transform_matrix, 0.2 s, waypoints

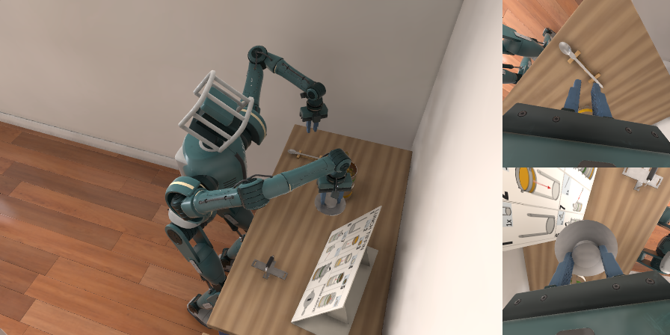R 494 20 258, -1 0 -100, -86 -51 1, 47. L 267 430 170, 0 0 -100, 75 66 0, 20. Base. Camera 704 -993 1527, -31 60 -74, 89 45 -1
right matrix: 0.515 -0.857 -0.010 0.494 -0.857 -0.515 0.002 0.020 -0.007 0.007 -1.000 0.258; gripper: 0.047
left matrix: -0.656 0.755 -0.003 0.267 0.755 0.656 0.003 0.430 0.004 0.000 -1.000 0.170; gripper: 0.020
base: 0.000 0.000 0.000

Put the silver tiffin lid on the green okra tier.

right matrix: 0.515 -0.857 -0.009 0.494 -0.857 -0.515 0.004 0.020 -0.007 0.006 -1.000 0.258; gripper: 0.037
left matrix: -0.656 0.755 -0.003 0.267 0.755 0.656 0.004 0.430 0.005 0.000 -1.000 0.170
base: 0.002 0.031 0.099
